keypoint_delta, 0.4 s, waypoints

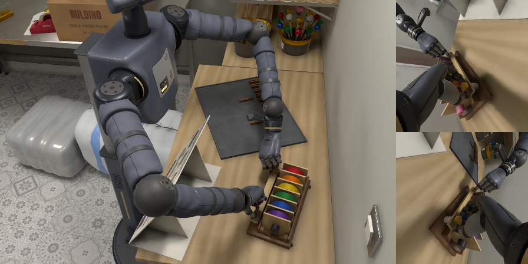R 145 1091 747, 43 90 -9, 20 0 98, 16, tips 17 24 125, 16 64 125, 6 45 63, -10 43 56, -22 42 51. L 229 1093 929, 36 90 -24, 56 0 83, 12, tips 16 -29 124, 18 -67 126, 7 -45 63, -10 -41 56, -22 -40 51. Base. Camera 1170, -3 69 72, 100 4 0

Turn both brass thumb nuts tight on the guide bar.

R500501477515499535487499544t498499500i500505500m500498507r500498506l500498505 L492501484506501540520501519t499505500i497497499m500500507r500501506l501501506 B500500500
